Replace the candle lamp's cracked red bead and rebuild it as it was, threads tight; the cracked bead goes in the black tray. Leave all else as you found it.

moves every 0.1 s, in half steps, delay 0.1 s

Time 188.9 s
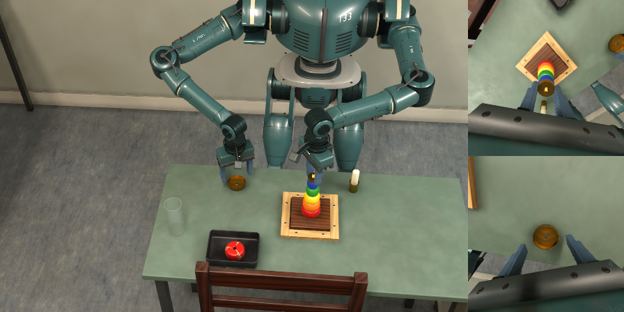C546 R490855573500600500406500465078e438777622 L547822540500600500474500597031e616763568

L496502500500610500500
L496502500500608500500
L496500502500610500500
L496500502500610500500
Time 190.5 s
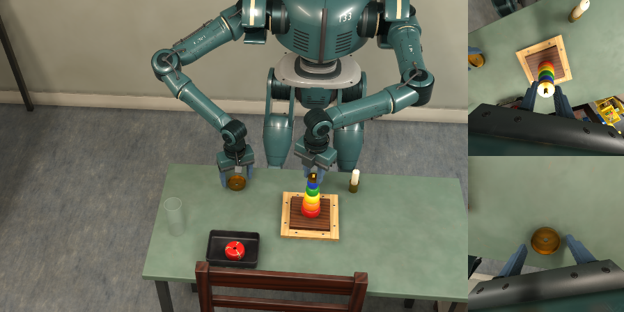C546 R490861573500600500406500465078e439779621 L547822540500600500576500435032e616762568

hold
hold
hold
L500500500500518498500
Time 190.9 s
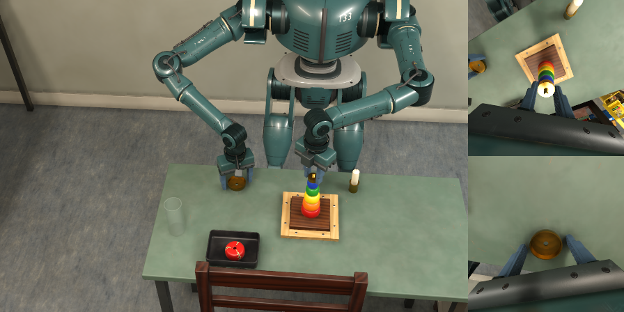C546 R490864573500600500406500465078e440780621 L547822540500600500572500430031e616762568

L500500500500534498500
L500500500500536500500
L500500500500530500500
L500500500500522500500
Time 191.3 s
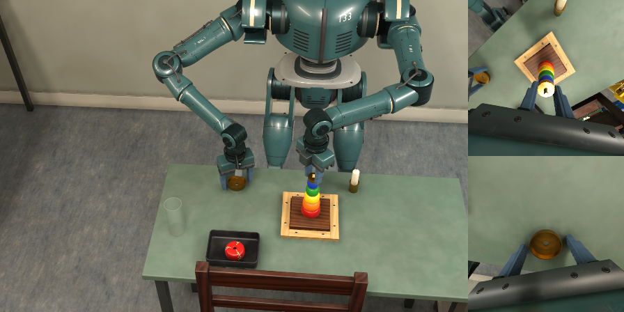C546 R490864573500600500406500465078e440780621 L546822540500600500556500417031e616762568

L500500500500518500500
hold
hold
hold
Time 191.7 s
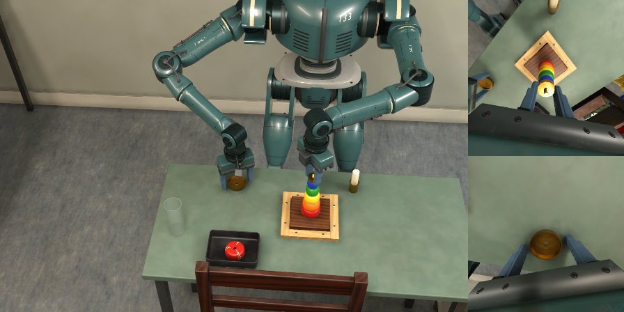C546 R490864573500600500406500465078e440780621 L546822540500600500549500413031e616762568

R500500500500500500474 L500500500500504498524
hold
hold
hold
hold
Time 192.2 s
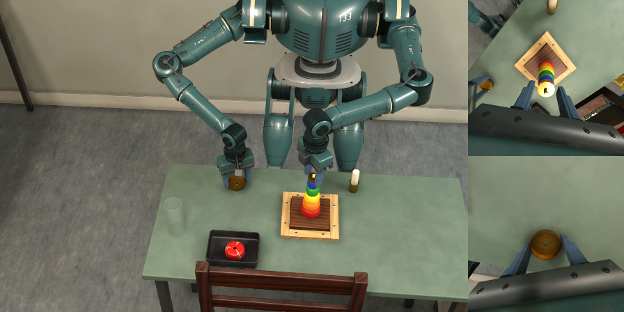C546 R490864573500600500406500465060e440780621 L546822540501600500547500412049e615762568

hold
L500492500500490500500
R500500500500500500490 L500480500500470502500
L500466502500450502500
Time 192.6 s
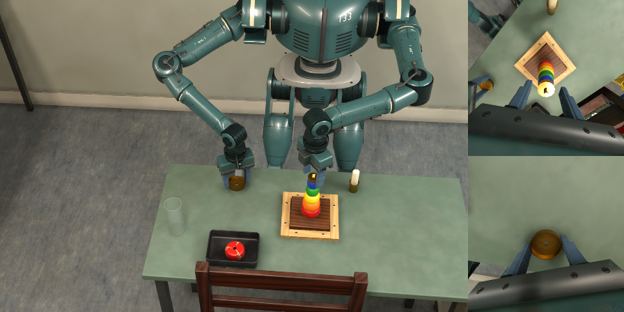C546 R490864573500600500406500465059e440780621 L546821540501600500552500414055e615761568

L502458502500438500500
R500492500500498500500 L502456502500432500500
R500482500500496500500 L504460504500430500500
R502464500500494500500 L511468507500430500500
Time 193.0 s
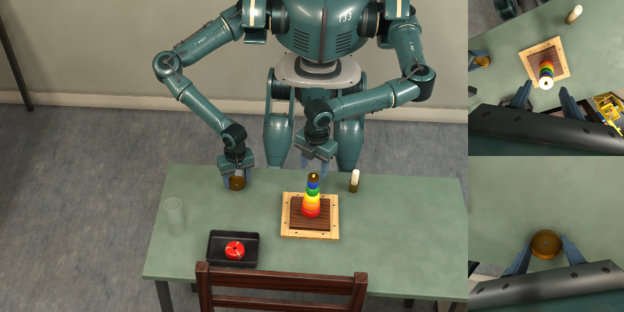C546 R490863573500600500407500464059e439780621 L547812540500600500584500446055e616757568

R502448498500492500500 L517476512500430500500
R506434495500488500500 L526486519500430500500
R509426495500486500500 L533494523500430500500
R513422492500484500500 L535498526500430500500
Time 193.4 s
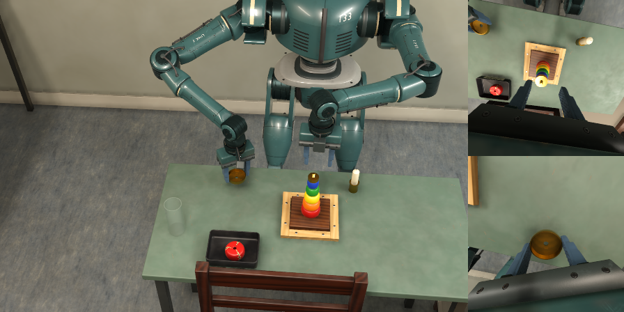C546 R491853573500600500409500459059e438776622 L550808542500600500599500488055e620755568

R515420490502484500500 L535500526500432502500
R519418486502484500500 L535500526500432502500
R524420483500484500500 L537500526500430500500
R530422481500482502500e515468468 L537502528500430500500e543490509
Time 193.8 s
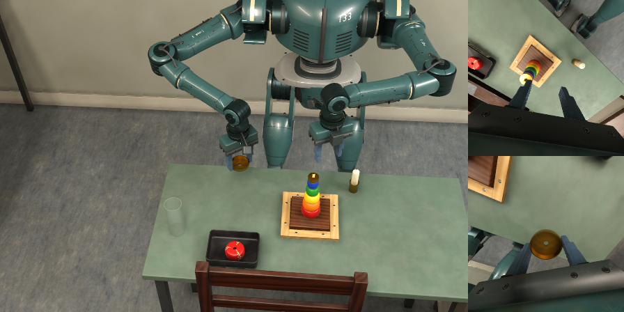C546 R494836571501600500414501449059e438771620 L558808548499600500592500538055e630755569

R536426478500482500500 L535504526500430500500
R541430473500482500500 L535506524500428500500
R547438471500480500500 L533510525500428500500
R555444466500480500500 L531514523500428500500
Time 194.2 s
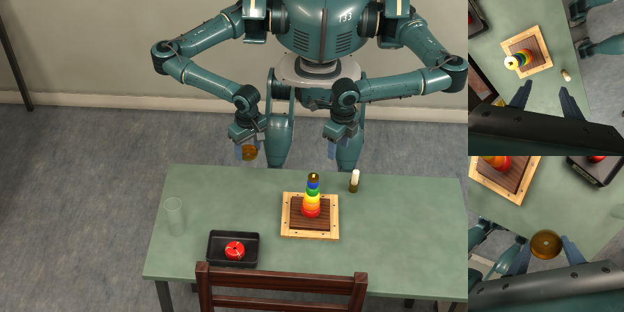C546 R501820566500600500422500438059e442765612 L565808554499600500561500579055e639754571

R558452463500480500500 L531516523500426500500
R564460461500480500500 L530518521500426500500
R568468458500480500500 L528520521500426500500
R570476458500482500500 L526524519500426502500
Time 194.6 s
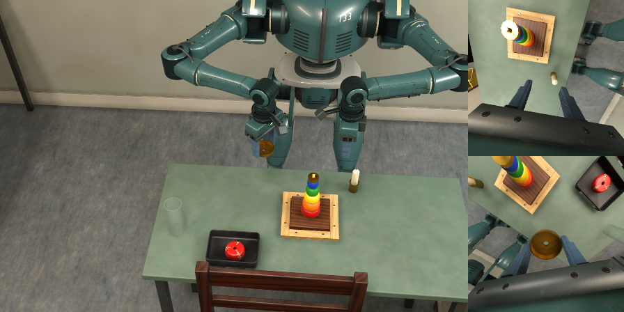C546 R514810558500600500432500427059e452761601 L572811559500600500512500599055e646755573

R570484456498484500500 L524528517500424502500
R568490456498484498500 L524532517500422500500
R564496459500484498500 L522534516500422500500e521512510
R555502466500488500500 L522536514500422500500e521510510
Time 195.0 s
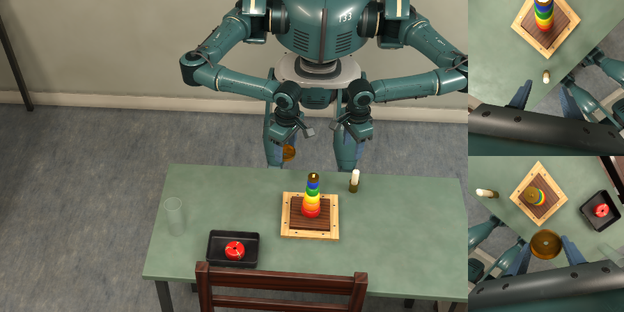C546 R529806549500600500442500418059e466759590 L578817563499600500457500590055e651758576

R544508475498490500500 L520542514500422500500
R528516483 L517548512500422500500
R515524490 L515552512500422500500
R506520497500498500500 L513554509498436500500
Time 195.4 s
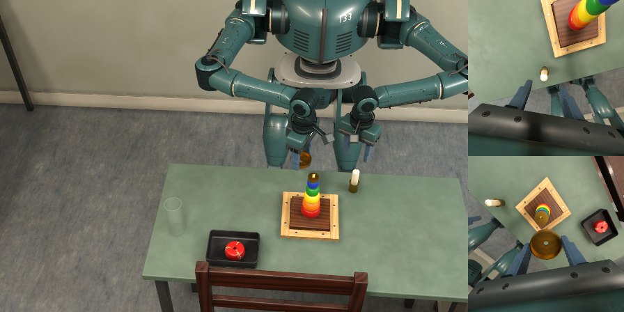C546 R539808543500600500448500414059e477760585 L582828566500600500411500546055e656763578

R502510500 L509556505498458500500
L504542504500478500500
L500520502
hold
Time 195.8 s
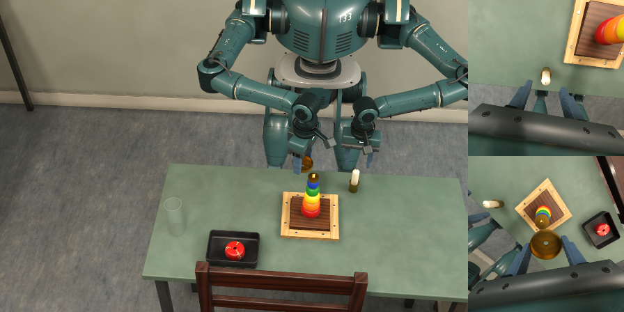C546 R539810543500600500449500414059e477761585 L584837567500600500402500520055e656768579

hold
hold
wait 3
R513500492
R527502485
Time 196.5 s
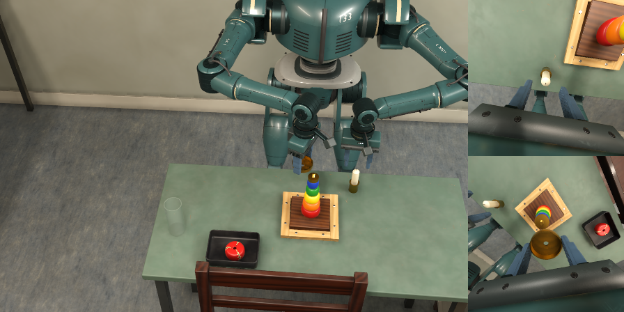C546 R539810543500600500449500414059e478761585 L584837567500600500402500521055e656768579

R536502480
R536504480
R525508487
R511514495
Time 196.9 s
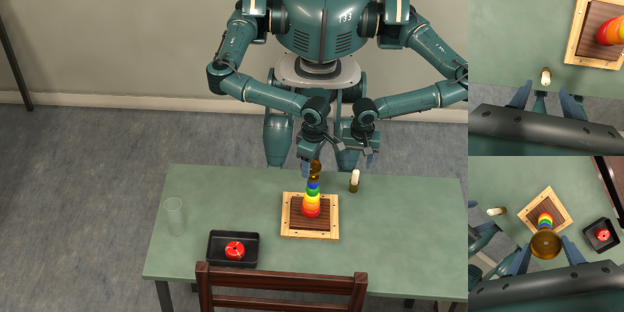C546 R545811539500600500449500414059e485761583 L584837567500600500402500521055e656768579

R504514498
R500512498
R500506500
hold
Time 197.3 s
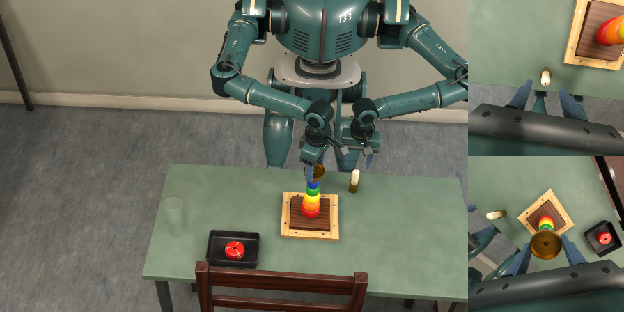C546 R547814538500600500449500414059e486762583 L584837567500600500402500521055e656768579

R500500500
hold
L500502500
R500510500 L500514498
R500518500 L500528500
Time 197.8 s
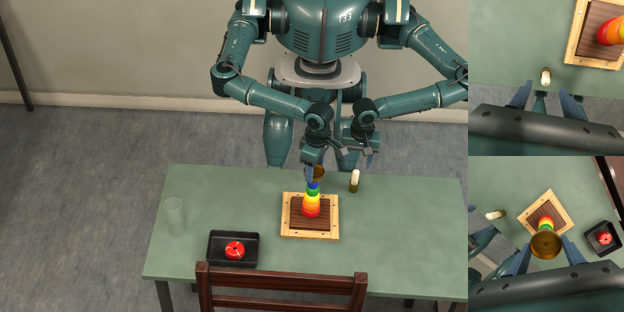C546 R547815538500600500449500414059e486763583 L584839567500600500402500521055e656769579

R500516500 L500542500
L500548500
L502552500
L500554500e490520499
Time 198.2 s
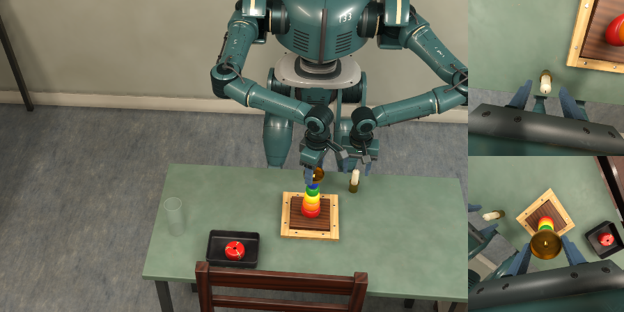C546 R547817538500600500449500414059e486764583 L584847567500600500402500521055e655772579

L500552500
L500548500
L502540500
L500530500
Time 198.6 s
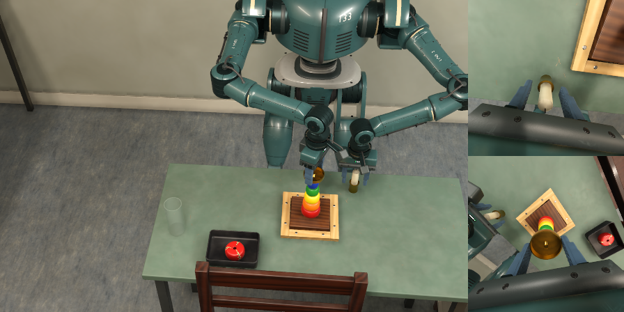C546 R547817538500600500449500414059e486764583 L584859567500600500402500521055e653778579

L500514500
hold
L500500500
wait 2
R500502500
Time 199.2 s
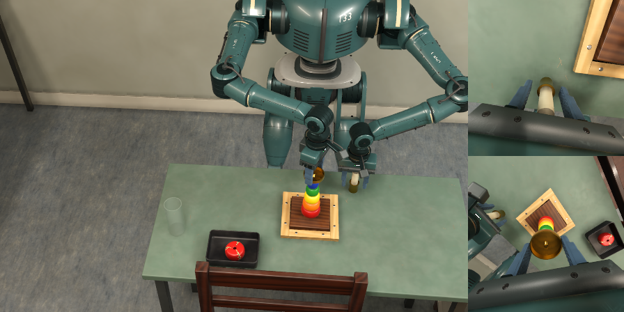C546 R547817538500600500449500414059e486764583 L584861567500600500402500520055e653779579

R500504500
hold
hold
R500500500
hold
hold
hold
R500500500500500500518 L500500500500500500468
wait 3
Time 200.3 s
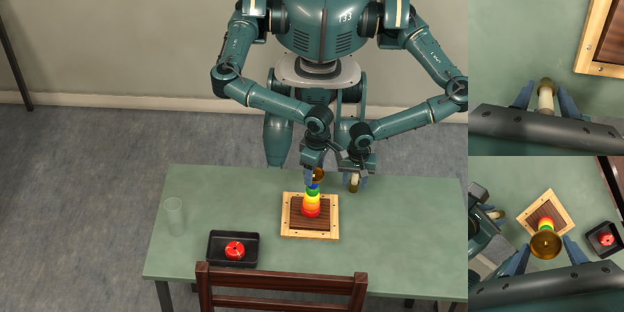C546 R547817538500600500449500414074e486764583 L584861567500600500402500521039e653779579

hold
hold
R500494500500502500500 L500494500500498500500
R500476500500506500500 L500478500500492500491
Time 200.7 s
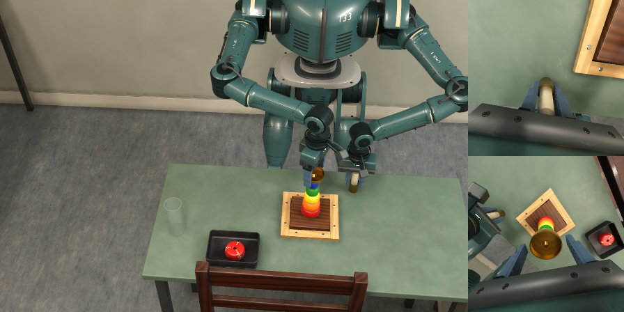C546 R547817538500600500449500414077e486764583 L584861567500600500402500520029e653779579

R498456500500512500500 L498456498498486500500
R492440499500516500500 L496434498500480500500
R475442497500518500500 L494418497500474500500
R449462496500520500500 L489406495500470500500
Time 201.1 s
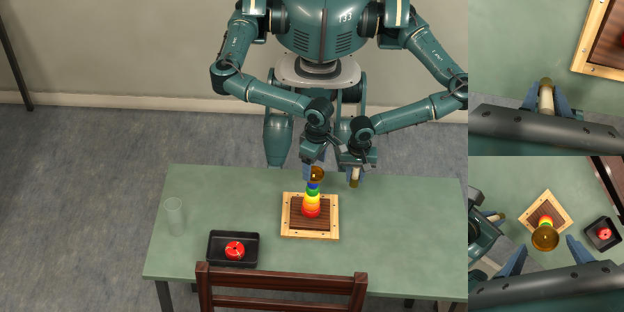C546 R546809538500600500443500418077e486760583 L583852567500600499401500511028e654776579

R421482493500520500500 L483400492500466500500
R398494491500522500500 L477400489500466500500e486450485
R386498490500524500500 L470402485500464500500
R382500489500526500500 L464406480500462500500
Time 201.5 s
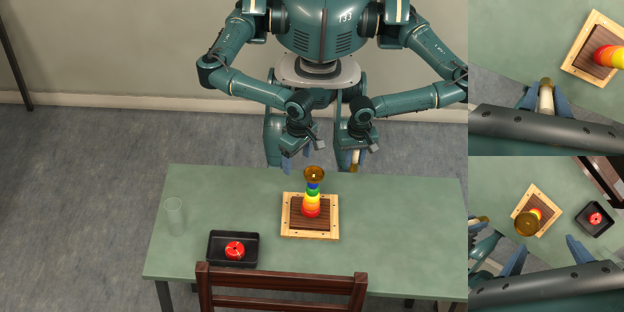C546 R531803537500600500431500428077e475757586 L580832565500600499401500487028e653767577

R382502489500526500500 L453412473500460502500
R382502489500526502500 L444424466500458502500
R382500489500526502500 L436434463500458500500
R382500489500526500500 L425446458500458500500
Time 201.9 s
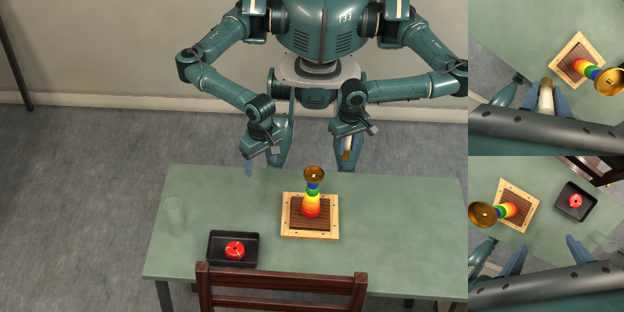C546 R503803534500600499417500444077e458758596 L569811558500600500411500455028e640757571

R382504491500526500500 L420460452500460500500
R382512491500526502500 L418474451500462500500
R384522489500526502500 L422486454498468502500
R390534490500526500500 L434498463498474502500
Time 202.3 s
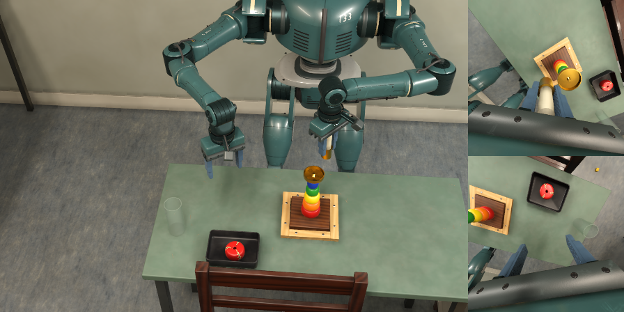C546 R477805532500600500408500462077e450759603 L552804548501600501427501431028e621753568

R394546492500528500500 L453510471498480500500
R400558491500528500500 L472522481498490500500
R409568492500526502500 L487526489498496500500
R421576493500524502500
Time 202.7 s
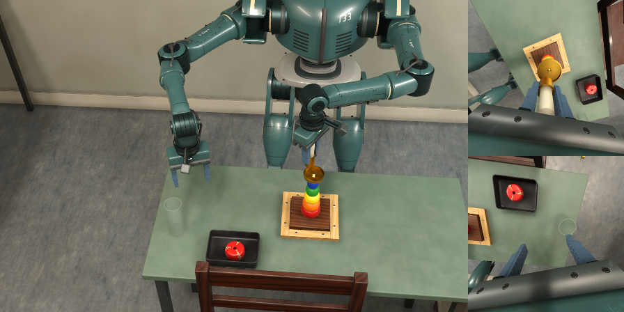C546 R455816530501600500402501481077e448764605 L543807543501600500436500423028e613755568

R439574495500518500500
R466562498500510500500
R488544497498504502500
R498522498
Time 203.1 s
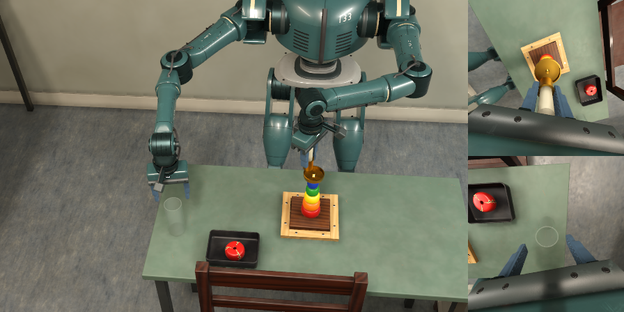C546 R444830529501600500400501492077e450769604 L543808543501600499436500423028e613755568

hold
hold
hold
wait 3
L511502491
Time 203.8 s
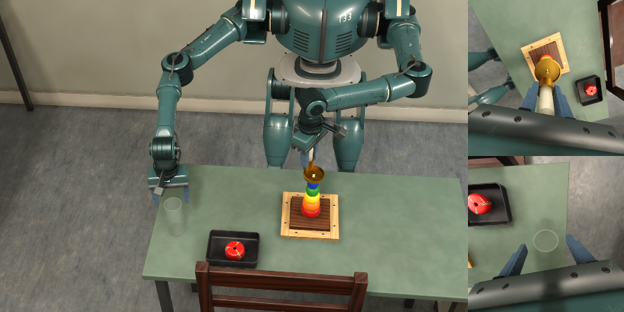C546 R444832529500600500400500493077e450769604 L543808543501600499436500423028e613755568

L522506483
L522512483
L511514491500498500500
L504510496500486500500
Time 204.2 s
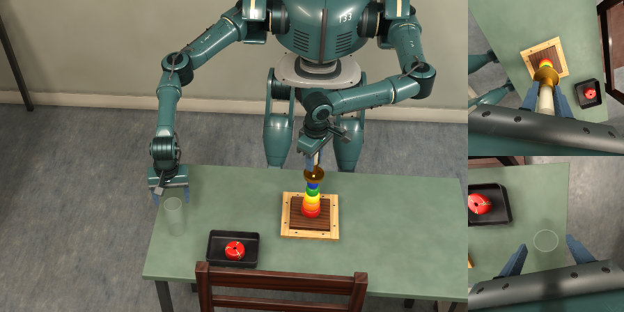C546 R444831529500600500400500493077e450769604 L546810540500600499436500423028e615756568

L502506498500470500500
L502504500500456500500
L500504500500446500500
L500504500500442502500
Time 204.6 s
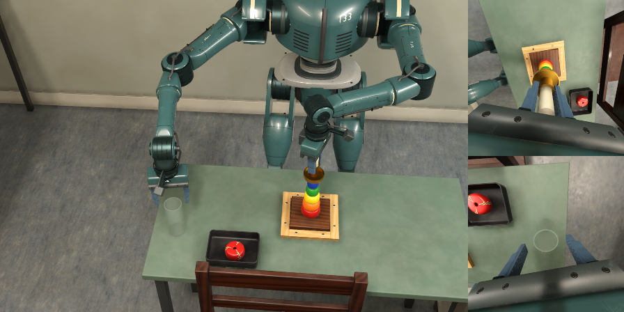C546 R444831529500600500400500493077e450769604 L547811540501600500457500410028e616757568

L500502500500444500500
L500502500500450500500
L500500500500462500500
L500500500498478502500
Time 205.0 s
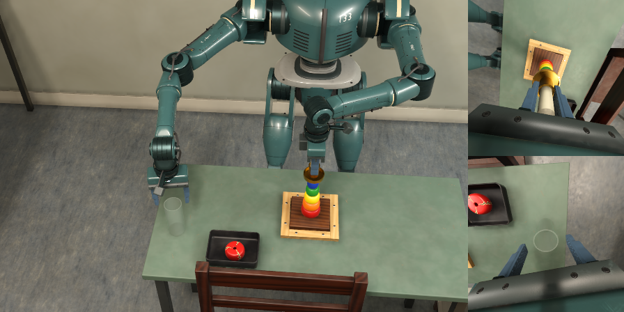C546 R444832529500600500400500493077e450769604 L547812540501600500497500400028e616757568

hold
L500500500500500500500
hold
hold
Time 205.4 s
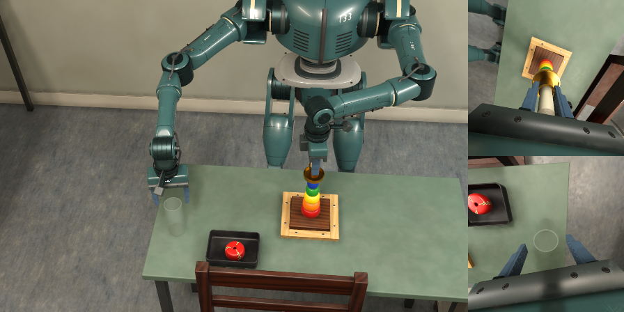C546 R444832529500600500400500493077e450769604 L547812540500600500501500400028e616757568

L500502500
L500504500500506500500
L498504500500544500500
L498504500500586500500
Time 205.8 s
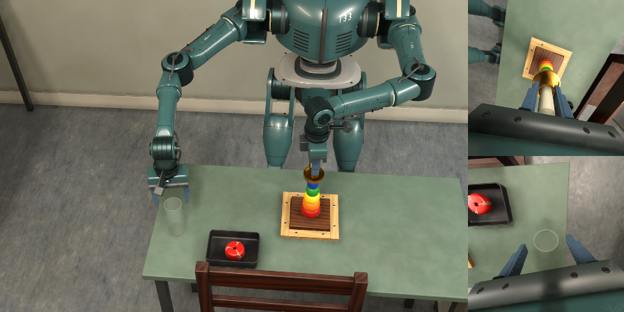C546 R444831529500600500400500493077e450769604 L547812540500600500496500400028e616757568

L498504500500608500500
L498504500500612500500
L498504500500612500500
L498504500500612498500
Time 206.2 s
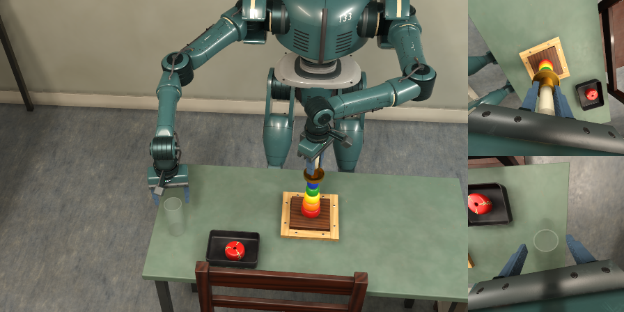C546 R444831529500600500400500493077e450769604 L547812540500600500421500439028e616758568

L498504500500612498500
L498504500500614498500
L498504500500614498500
L498504500500614498500
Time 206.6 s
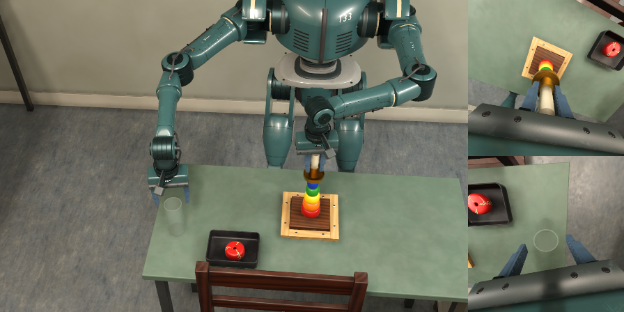C546 R444831529500600500400500493077e450769604 L547812540500600500400500505028e616758568

L498504500500614498500
L498504500500612498500
L498504500500612498500
L498504500500612498500
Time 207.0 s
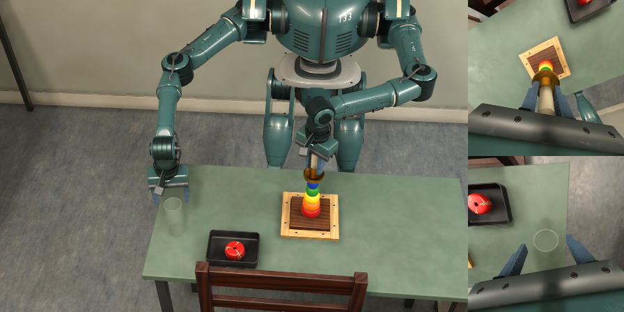C546 R444831529500600500400500493077e450769604 L547812540499600500443499582028e616758568

L498504500500614498500
L498504500500614498500
L498504500500612498500
L498504500500612498500
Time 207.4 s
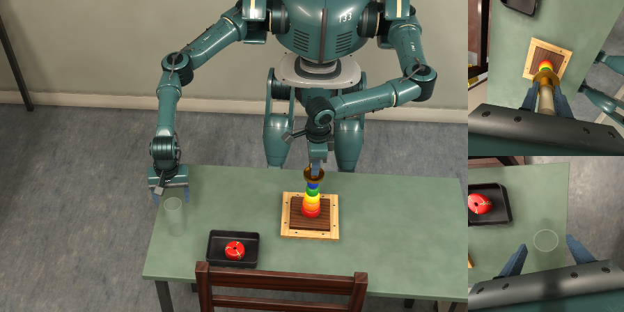C546 R444831529500600500400500493077e450769604 L547812540499600500521500598028e616758568

L498504500500612498500
L498504500500612498500
L498504500500614498500
L498504500500614498500
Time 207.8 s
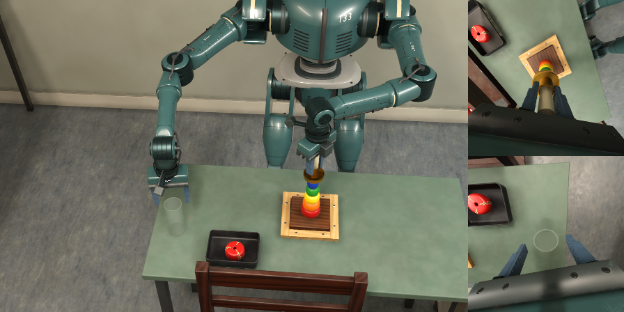C546 R444831529500600500400500493077e450769604 L547812540499600501586500552028e616758568

L498504500500614498500
L498504500500612498500
L500504500500612498500
L500504500500612498500
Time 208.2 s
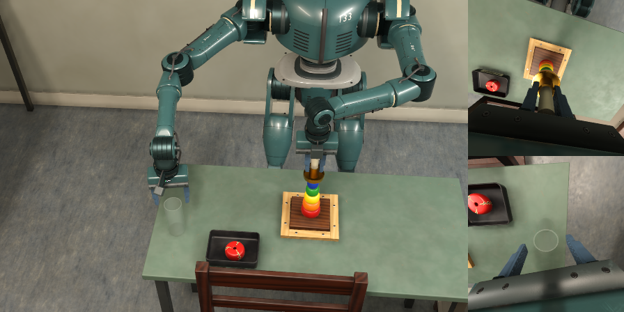C546 R444831529500600500400500493077e450769604 L547812540500600501596501473028e616758568

L498504500500612498500
L498504500500606498500
L498504500500568498500
L498504500500526498500
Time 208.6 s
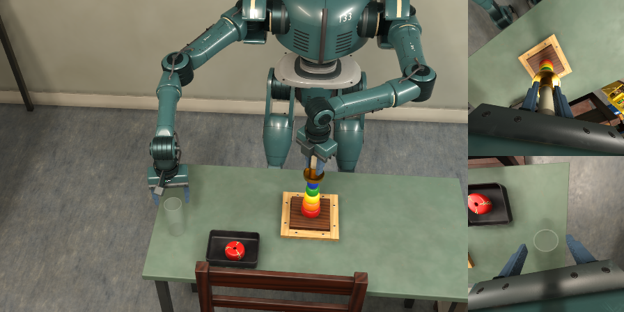C546 R444831529500600500400500493077e450769604 L547812540500600501559501420028e616758568

hold
hold
L500500500500500500500
hold
hold
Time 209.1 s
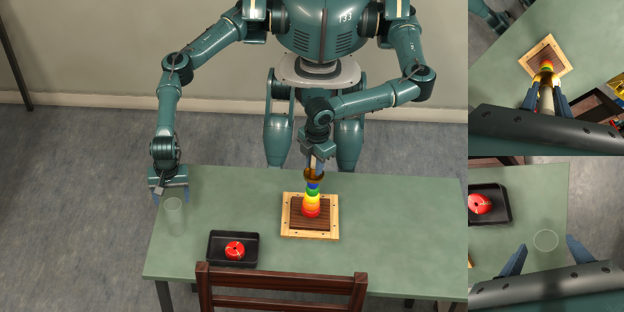C546 R444831529500600500400500493077e450769604 L547812540500600501556501417028e616758568

hold
L498502500500454498510
L498504500500408498500
L500504500500388498500
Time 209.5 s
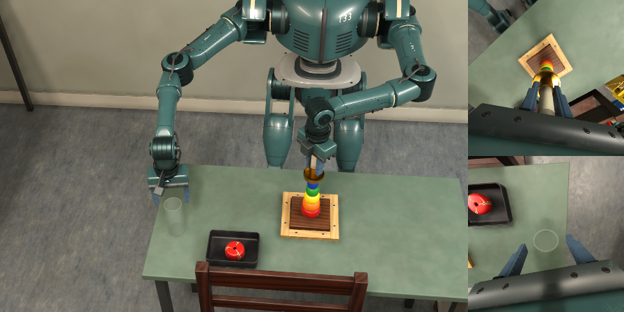C546 R444831529500600500400500493077e450769604 L546813540500600501573500431036e615758568

L502502500498388500500
L500500502498386500500
L500500500500386502500
L500500500500386502500
